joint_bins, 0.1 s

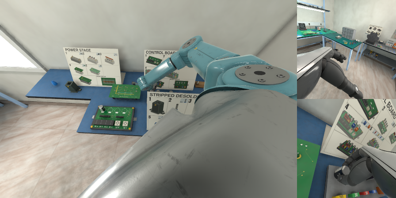R joints 73 49 -116 92 43 -78 144, 424 -398 836, 0 0 -100, 21 -98 0, 25, tips 15 25 125, 21 66 126, 4 65 126. L joints 133 37 -134 141 66 -106 -148, 421 297 1185, 76 11 -64, 15 -99 0, 96, tips 15 12 123, 21 -106 124, 4 -106 125. Torso joints 404. Base. Head -44 56. Camera 90 -49 1448, 40 -38 -83, -69 -72 0

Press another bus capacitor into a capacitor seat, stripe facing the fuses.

128 128 128 128 128 128 128 20 129 138 124 128 122 126 128 125 127 128 128 128 128 128 128 128 255 128 128 128 128 128 128 128 128 128 128 128 128 128 128 128
